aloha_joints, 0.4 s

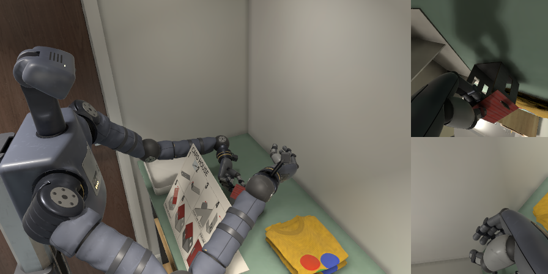R joints 52 26 -41 88 70 -37 101, 677 -4 383, 13 98 12, 87 -6 -50, 16, tips 15 31 124, 22 62 125, 3 63 125, -13 63 122, -28 65 110. L joints 36 22 -11 49 90 -94 137, 610 189 97, 50 -87 0, 65 37 67, 0, tips 14 -42 123, 24 -53 126, 5 -53 125, -10 -43 56, -22 -42 51. Torso joints 762. Camera 326 -862 993, 12 85 -52, 98 -18 -6
[0.636, 0.388, -0.191, 0.848, 1.572, -1.632, 2.383, 0.00, 0.014, -0.042, 0.123, 0.024, -0.053, 0.126, 0.005, -0.053, 0.125, -0.010, -0.043, 0.056, -0.022, -0.042, 0.051, 0.908, 0.448, -0.714, 1.534, 1.228, -0.652, 1.761, 0.17, 0.015, 0.031, 0.124, 0.022, 0.062, 0.125, 0.003, 0.063, 0.125, -0.013, 0.063, 0.122, -0.028, 0.065, 0.110, 0.762]

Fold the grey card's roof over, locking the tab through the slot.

[0.638, 0.387, -0.193, 0.838, 1.569, -1.629, 2.376, 0.00, 0.019, -0.075, 0.106, 0.021, -0.040, 0.120, 0.005, -0.035, 0.114, -0.010, -0.042, 0.056, -0.021, -0.041, 0.051, 0.908, 0.448, -0.714, 1.533, 1.229, -0.651, 1.760, 0.17, 0.015, 0.031, 0.124, 0.022, 0.063, 0.125, 0.003, 0.063, 0.125, -0.013, 0.063, 0.122, -0.027, 0.065, 0.110, 0.762]
